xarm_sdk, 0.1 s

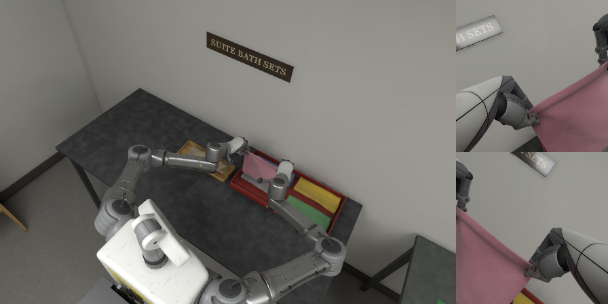R 794 -108 257, 50 7 -86, 86 12 50, 0, tips 17 42 136, 18 56 136, 7 49 68, -11 47 60. L 803 104 241, 46 -27 -85, -86 12 -50, 0, tips 17 -42 136, 18 -57 136, 7 -48 68, -11 -47 60. Base. Camera -121 -306 1433, 56 32 -77, 55 -83 6
right.set_servo_cartesian([794.1, -108.5, 257.2, 149.8, 0.2, 98.2])
right.set_gripper_position(0)
right.move_thumb(17.0, 42.2, 135.7)
right.move_index(17.8, 56.0, 135.8)
right.move_middle(7.0, 48.7, 67.7)
right.move_ring(-10.9, 46.9, 60.2)
left.set_servo_cartesian([803.0, 103.9, 241.4, -149.3, -10.3, -104.3])
left.set_gripper_position(0)
left.move_thumb(17.0, -42.0, 135.9)
left.move_index(17.6, -57.4, 136.1)
left.move_middle(6.9, -48.4, 67.7)
left.move_ring(-10.8, -46.8, 60.3)
base.move(0.0, 0.0, 0.0)

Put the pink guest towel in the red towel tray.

right.set_servo_cartesian([785.1, -108.1, 247.1, 149.8, 0.2, 98.2])
right.move_thumb(20.0, 69.0, 124.7)
right.move_index(22.7, 32.0, 125.3)
right.move_middle(7.0, 47.8, 68.3)
left.set_servo_cartesian([793.1, 104.4, 230.2, -149.4, -10.4, -104.3])
left.move_thumb(20.4, -70.4, 124.5)
left.move_index(22.0, -33.0, 125.2)
left.move_middle(7.0, -48.4, 67.7)
left.move_ring(-10.8, -46.9, 60.4)
base.move(0.0, -0.1, 0.0)
